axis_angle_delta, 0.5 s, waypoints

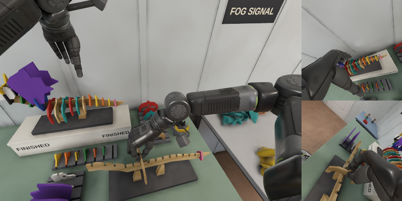R 343 -141 978, 2 5 -100, 23 97 6, 1, tips 15 38 124, 24 53 126, 6 55 125, -10 43 56, -22 42 51. L 559 -30 1242, 0 0 -100, -100 0 0, 96, tips 15 12 123, 21 -106 124, 4 -106 125, -13 -107 122, -28 -104 102. Base. Head -27 35. Camera 85 -43 1418, 71 -37 -59, -46 -89 1

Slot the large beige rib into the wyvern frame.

right position: -0.1 0.0 -0.4; rotation: 0.41 0.23 -0.89 4.0; thumb: 0.3 2.1 -0.9; index: -0.2 -1.1 -0.4; middle: -0.1 -1.0 -0.5; ring: 0.0 -0.1 0.0; little: 0.0 0.0 0.0
left position: 0.0 0.0 0.0
base: 0.0 0.0 0.0
